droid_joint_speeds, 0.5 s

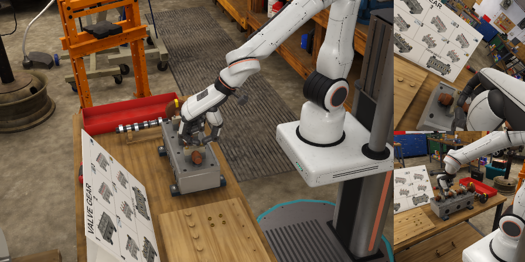R joints -16 -13 131 -42 39 40, 515 85 153, -2 -1 -100, 98 -20 -1, 0, tips 24 54 155, 27 79 157, 9 64 90, -15 61 80, -31 59 72. Torso joints 472. Base. Camera 758 1172 958, -17 -81 -56, -97 24 -5

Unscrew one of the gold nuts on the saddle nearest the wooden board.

[0.29, -0.01, 0.01, 1.28, -0.28, -1.82, 1.00, 0.000, 0.000, 0.000, 0.000, 0.000, 0.000, 0.000, 0.000, 0.000, 0.000, 0.000, 0.000, 0.000, 0.000, 0.000, 0.000, 0.000, 0.000, 0.000]
